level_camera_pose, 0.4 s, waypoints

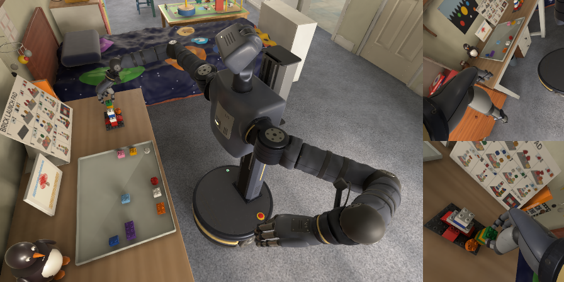R -570 818 1033, -1 100 2, -90 0 -43, 14, tips 17 26 124, 16 66 125, 6 45 63, -10 43 56, -22 42 51. L 195 619 221, -1 100 0, 96 1 -27, 96, tips 15 12 123, 21 -106 124, 4 -106 125, -13 -107 122, -28 -104 102. Base. Camera 902, 1 74 67, 100 -2 0
R358705508499600502410500457014t500500500i500500500m500500500r500500500l500500500 L549655305499600500596501473096t500500500i500500500m500500500r500500500l500500500 B500500500

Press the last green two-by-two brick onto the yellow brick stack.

R358705508500600502410501457020t500495500i500504500 L548655305500600500596500473096
